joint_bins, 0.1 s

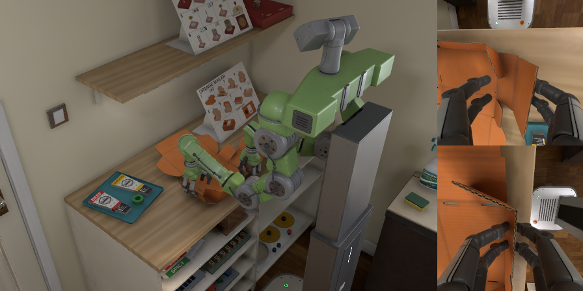R joints -23 -42 73 68 139 117 -18, 379 -76 46, 6 0 -100, -100 -3 -6, 0, tips 19 -6 145, 18 6 145, -18 4 145, -18 -8 146. L joints 5 -16 50 79 131 150 30, 454 176 104, 1 -21 -98, -2 98 -21, 63, tips 19 38 146, 18 -41 146, -18 -41 146, -18 41 146. Torso joints 804. Base. Camera -558 1215 1357, 53 -61 -58, -76 -65 0

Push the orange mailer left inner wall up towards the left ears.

133 148 131 100 121 148 110 0 128 128 128 128 128 128 128 128 128 128 128 128 118 129 132 127 120 133 134 123 128 128 128 128 128 128 128 128 128 128 128 128 128 128 128 128
